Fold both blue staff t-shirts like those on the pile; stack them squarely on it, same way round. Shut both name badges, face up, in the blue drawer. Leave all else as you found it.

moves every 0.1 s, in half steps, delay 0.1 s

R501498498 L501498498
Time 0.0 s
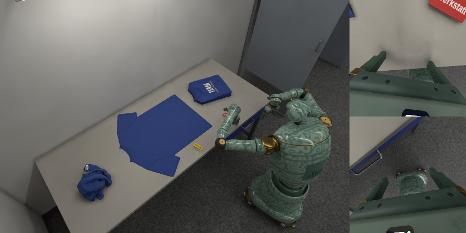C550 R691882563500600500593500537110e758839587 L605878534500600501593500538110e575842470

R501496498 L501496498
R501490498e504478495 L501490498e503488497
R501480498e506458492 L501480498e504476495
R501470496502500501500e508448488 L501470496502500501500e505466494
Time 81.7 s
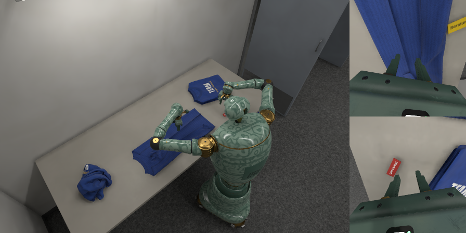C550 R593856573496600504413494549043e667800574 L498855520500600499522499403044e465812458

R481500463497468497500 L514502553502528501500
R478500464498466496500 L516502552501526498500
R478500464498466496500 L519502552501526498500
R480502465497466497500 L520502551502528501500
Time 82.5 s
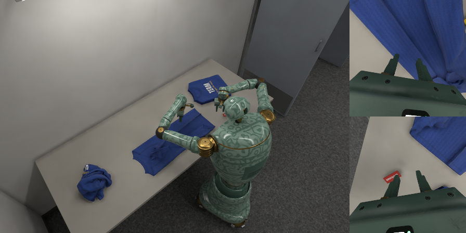C550 R584857557500600500400500500046e653798576 L506856543500600499481499402046e475816482

R475512458497468503500 L546514564500530500500
R472516456499470504500 L553518567499530502500
R472520456499470504500 L556520570500530503500e565526569
R472522456497470503503 L556524570500530503503e573530565
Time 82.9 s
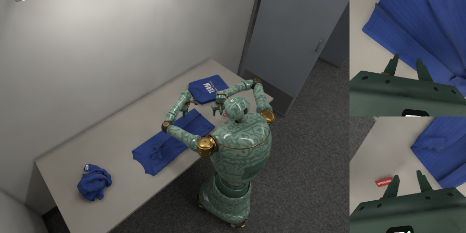C550 R577860548498600499403498477046e644800576 L517859557499600498459497409046e487820497

R473524457497470503500 L556528567500532500500
R473524460499470504500 L554528563500532500500
R477526465499470504500 L549528554500530503500
R480526471499470504503 L543528546500530503500
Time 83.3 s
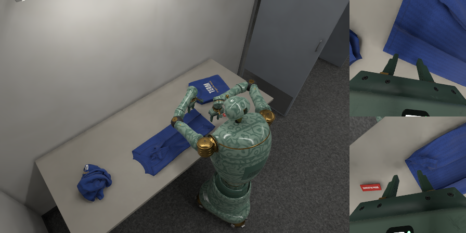C550 R571866540496600498411496455049e636804575 L528865571498600496439496421049e504825508

R487524479499470504500 L532528534502530501500
R493524486499472504500 L519526521502528501500
R496522492499482502500 L507524511502518501500
R498522496 L502522504
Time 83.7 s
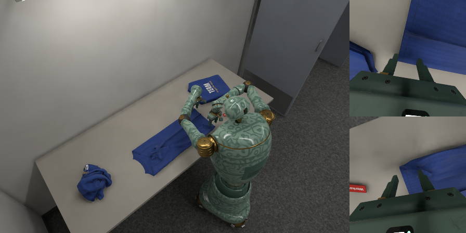C550 R569871536495600496423493437052e633807575 L534872577496600496424494436049e513828512

R500522500 L500522500
R500522500 L501522498
R500522500 L501522498
R501522498 L500520500
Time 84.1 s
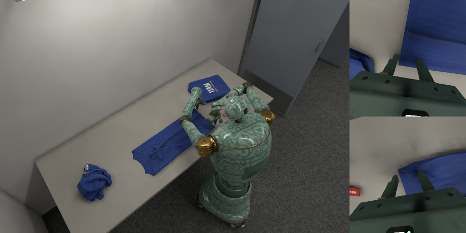C550 R568876536495600496423493436052e633810575 L535877578496600497423495436049e513831511

L500512500
R501504498 L501504498
hold
hold
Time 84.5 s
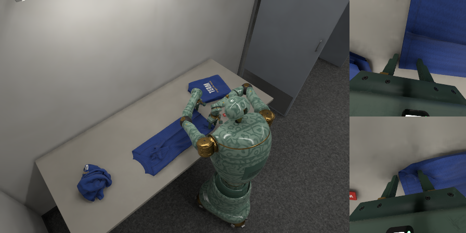C550 R569879536495600495423493436052e633811574 L534879578496600497423495436050e514832511

hold
hold
R500500500
R500502500 L500502500
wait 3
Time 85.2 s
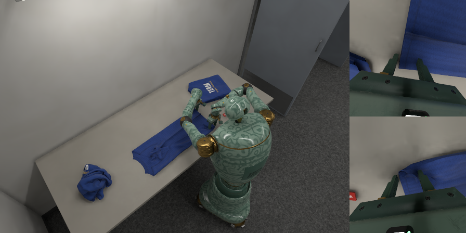C550 R569879536495600495423493436052e633811574 L534879578496600497423495436050e514832511

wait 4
R498500499500500500493 L498502496501500498494
R495502496501500498486 L497502495501500498488
R494502495 L495502493
R494500495501500498492 L494502495501500498492
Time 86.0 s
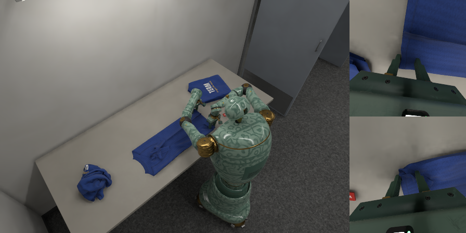C550 R568879535495600496423494436038e631811574 L534879577496600497423495436037e513833510

R495500493501500498500 L492502494
R494502495503500497493 L494504495501500498493
R494502495 L494504495
R495502496501500498493 L494504495501500498493
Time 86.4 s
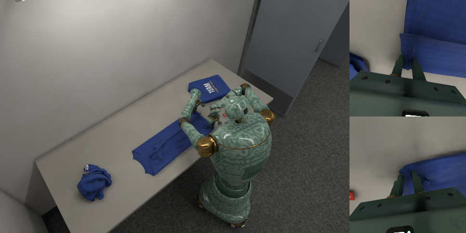C550 R567879534497600497423495436023e629811574 L533879576497600498423496436023e511833509

R495502496501500498500 L492504494
R494504495501500498493 L492506494500500497493
R494504495501500498500 L492506494
R495504493501500498494 L492506494500500500494
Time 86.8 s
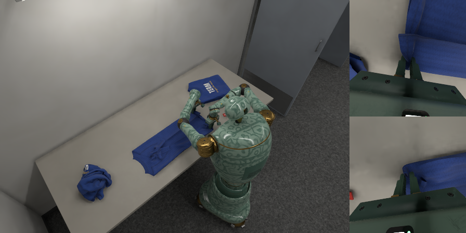C550 R566879533497600498423497436012e627811573 L532879575498600499423498437012e509834508

R495504493501500498500 L492506494
R494504495501500498500 L492506494501498498500
hold
L495506496500500500500
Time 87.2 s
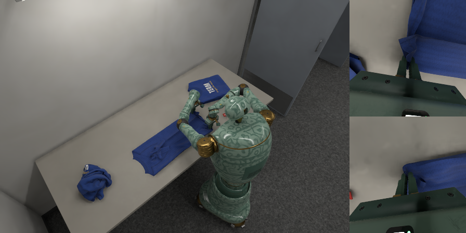C550 R564879533498600499423498436005e625810572 L531879574499600500423499436008e507834507

R500504497501500498490
hold
R500504497498500499500
hold
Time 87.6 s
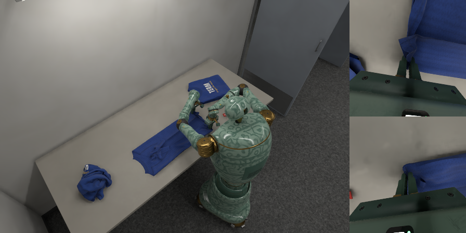C550 R564879532498600499423498436005e624810572 L531879574499600499423499436008e507834507

L497506497
hold
R500504497
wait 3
R498486496501500498500 L495488496501500498500
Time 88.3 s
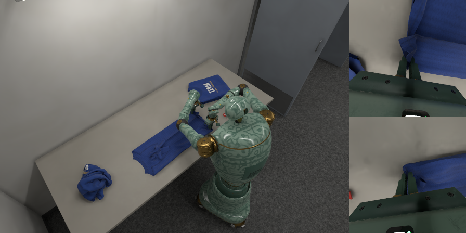C550 R564879532498600499423498436005e624810572 L531879574499600499423499436008e507834507

R497470497504500495500 L494470495503500497500
R495460496505500494500 L494458495504500495500
R495456493504500495500 L495456496504500495500
R494456492504500495500 L494456495504500495500
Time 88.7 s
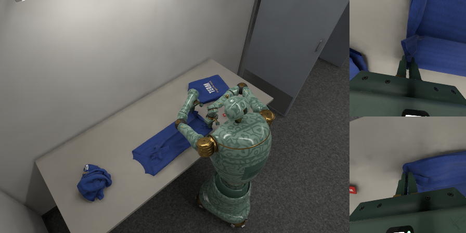C550 R563872532501600501423502436005e621804571 L529872573501600502423502436008e503831506

R491456492504500495500 L491456492504500495500
R488454490505500494500 L488454490505500494500
R487454487505500494500 L485454487505500494500
R483456483505500494500 L483454483505500494500
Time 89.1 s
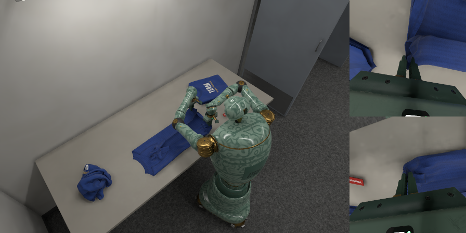C550 R561863530505600504423507437005e616797568 L527863572505600505423507437008e497827504

R478456482505500494500 L480454481504500493500
R474454478505500494500 L474454476504500493500
R471454476505500494500 L469454475505500494500
R469452472506500492500 L466452472505500494500
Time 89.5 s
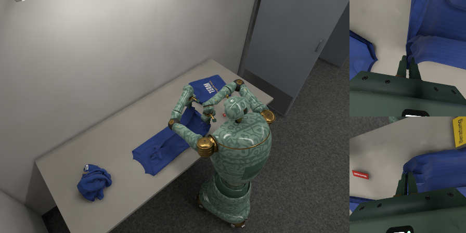C550 R556853526510599508423513437005e608789562 L522853567510599509424513437008e489823498

R469456472505500494500 L468456473504500495500
R480474481 L480472481503500497500
R495490493501500498500
R502498501
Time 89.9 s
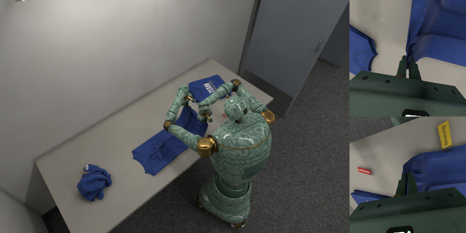C550 R551846521513599511424517437005e603784556 L516846562513598512424518437008e485820494

L502500501
hold
hold
hold
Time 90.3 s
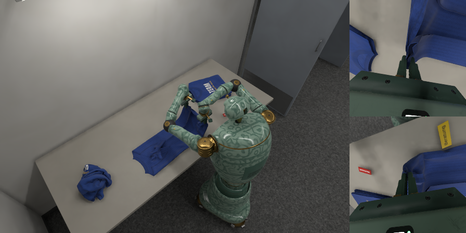C550 R551846521514598511424517437005e602784556 L516846563513598511424517437008e485820494

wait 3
B499503500
B498509500
B497515500
B495521500
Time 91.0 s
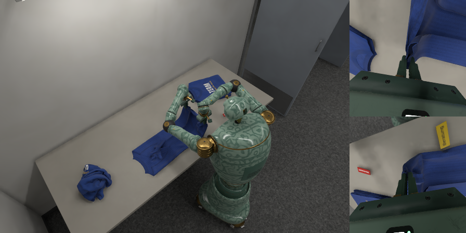C550 R548846519513598511424517437005e600784554 L514846561513599511424517437008e482820492

B494527500
B492533501
B491538501
B490542501
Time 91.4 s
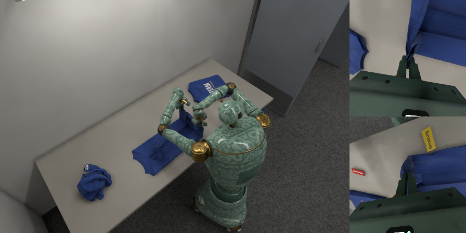C550 R537846510514598511424517437005e589784545 L503846551513599511424517437008e471820483

B490545501
B489549501
B488552500
B487554500
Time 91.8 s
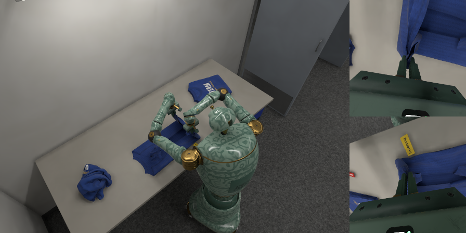C550 R521846496514598511424517437005e572784531 L486846537513598511424517437008e455820468

B487554501
B487555501
B487555501
B488554501
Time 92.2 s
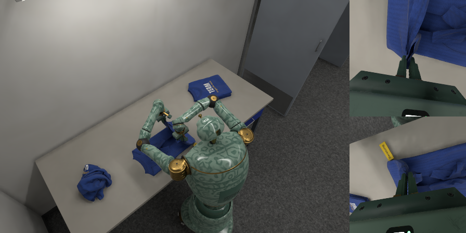C550 R502846479514598511424518437005e554784515 L467846521513598511424517437008e436820452

B488552501
B488550501
B489547501
B490543501
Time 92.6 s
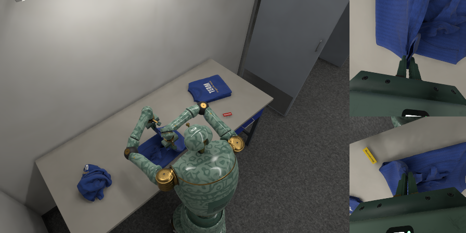C550 R485846464514598511425518437005e536784500 L450846506513598512425517437008e419820437

B491539501
B492534500
B494529500
B495523501
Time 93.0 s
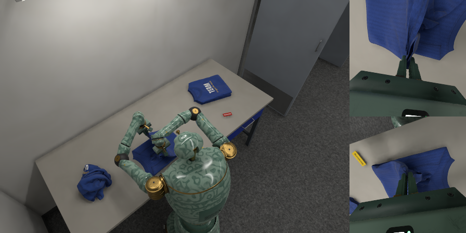C550 R473846454514598511425518437005e524784490 L438846495513598512425518436008e407820427

B496517501
B497510500
B499504500
hold
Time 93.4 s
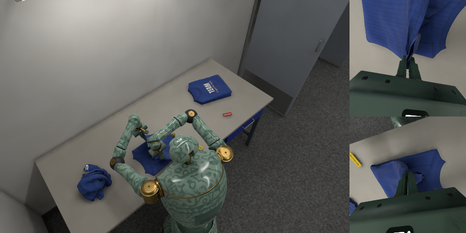C550 R469846450514598511425518436005e520784486 L434846492513598512425518436008e403820423

hold
hold
hold
hold
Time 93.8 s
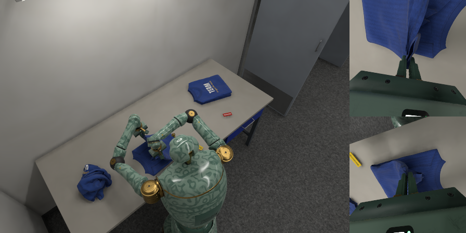C550 R469846451513598511425517436005e520784487 L434846492513598512425517436008e403820423

hold
E500508
E500522
E500531
E500526
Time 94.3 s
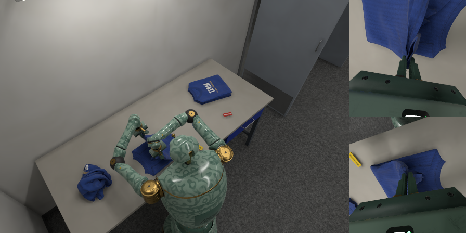C550 R469846451514598511425517436005e520784487 L434846492513598512425517436008e403820423

hold
hold
hold
hold
hold
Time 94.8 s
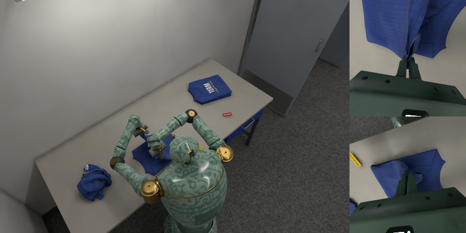C550 R469846451514598511425517436005e520784487 L434846492513598512425517436008e403820423

hold
R489520488 L489518488501500498500
R478540479 L480538478503502497500
R475546477500502500500 L475546477504502495500
R478542479 L478542479
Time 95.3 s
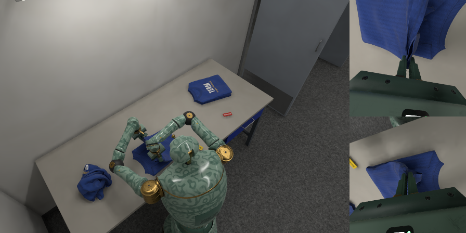C550 R465852447514598511425518437005e516788484 L430853489515598513425520437008e401826418

R484540481 L484538481503500497500
R487536484503500500500 L487534484504500495500
R488532487504500498500 L488532487504500495500
R489532488503500497500 L489532488504500495500
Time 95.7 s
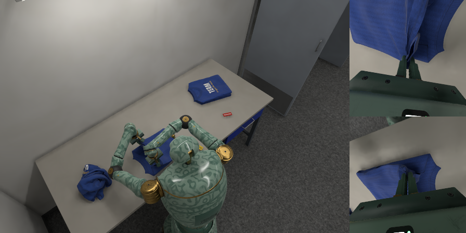C550 R462861444515598512424519437005e511794481 L427861485518597515425523438008e399833412

R493530489 L491530489504500495500
R495528490501500498500 L492528491504500495500
R494524492 L495524493504500495500
R494524492 L494524495
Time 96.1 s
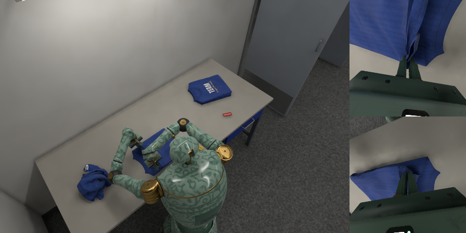C550 R460867442516598513425521437005e508798478 L425867484521596518426528439008e399839407

R497524495 L494524495501500498500
R498522496 L497522495503500497500
R498520496 L497520495503500497500e508524488
R498518496 L497518497
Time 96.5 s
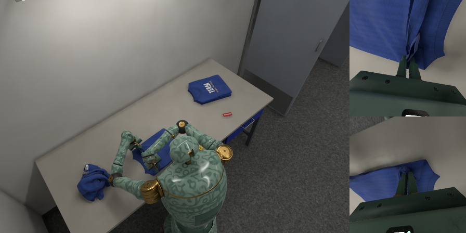C550 R460872441516598513425521437005e506801477 L424872483523595519427530439008e399843404

R500510497 L498512499501500498500
hold
L501498498
hold
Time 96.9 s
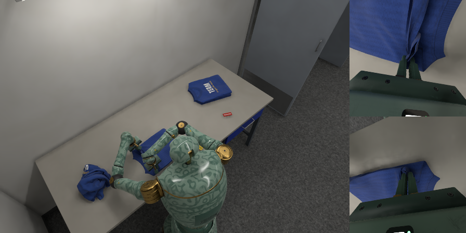C550 R459874441516598513425521437005e506802477 L424874483524595520427531439008e400845404

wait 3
R497502495 L494502495
R492506491 L488504492
R488506490499500502500 L485504490
R488502490497500503513 L486502488500500500510
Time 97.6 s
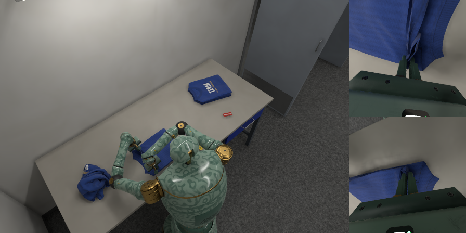C550 R458874440516598513425521437005e505803475 L422874482524595520427531439008e399845402

R489500488496500505500 L486500488
R488498487496500505519 L485498487500500500522
R485496487496500505500 L485496487
R485496487495500506508 L486496486499500502508
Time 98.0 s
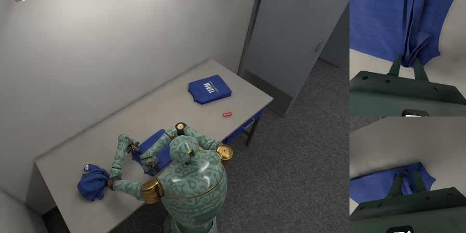C550 R455874438513599510424517437036e504804474 L419874479524595520427531439036e398844399

R485496487495500506500 L485496484496500505500
R485494487496500507508 L483494486492500509508
R486492486495500509500 L485492487491500511500
R489490488494500508503 L488490490491500511503
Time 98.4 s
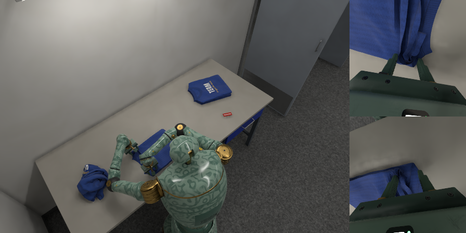C550 R452873435508599507424511436052e504805474 L415874476520597516426526438052e396842398

R494488495495500506500 L492486494488500514500
R500484500496500505503 L498482499487500515503
R506478502497500503500 L505478504487500515500
R509476505497500503500 L506478505487500515500
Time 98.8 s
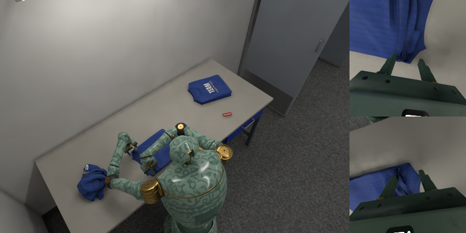C550 R451871434504600503423505436058e505804476 L414871475510599508424513436058e395836403

L505484504492502509500
hold
R501500498
R501498498
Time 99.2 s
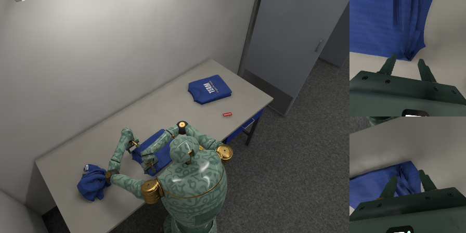C550 R452868435503600502423504436058e507803477 L415868476504600503423505436058e396833406

hold
hold
L501500498
hold
L503498500
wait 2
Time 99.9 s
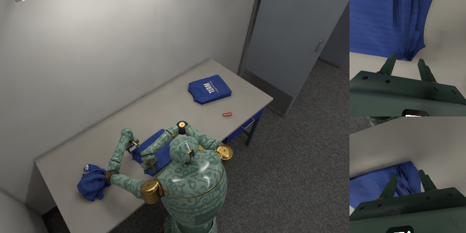C550 R452868435503600502423504436058e507803477 L415868476504600503423506436058e396833406

hold
R503506503501500498506 L500506497500500500503
R505514507503500497512 L501512496501500498504
R505516507503500497500 L501516496
R505516504503500497500 L501516496
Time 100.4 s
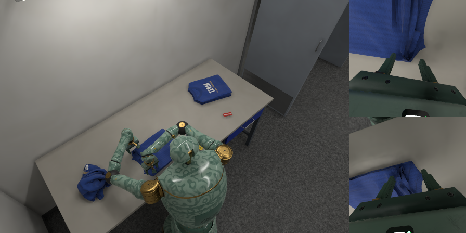C550 R452870436505600504423506436070e506804477 L415870476505600504423506437062e396835405

R503518503 L501518496
R502518501 L501518498
R500518500 L500518500
R501520498 L500520500
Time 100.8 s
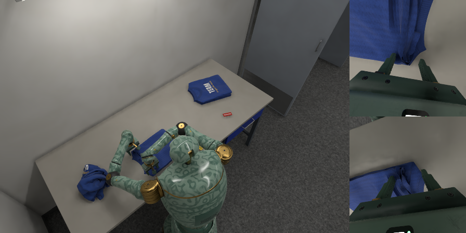C550 R453874436506600504423507436070e506806477 L415874475505600504423506437062e396837404

R501520498 L501520498
R501518498 L501518498
R500512500 L501512498
hold
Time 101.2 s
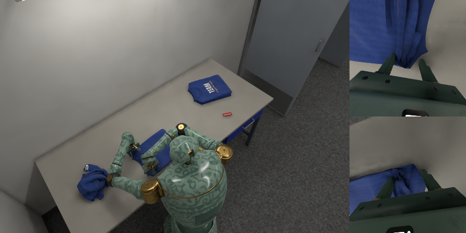C550 R453878436506600504423507436070e506808477 L415878475505600504423507436062e397840404

L501502498500500500500
hold
L500502500500500500500
hold
hold
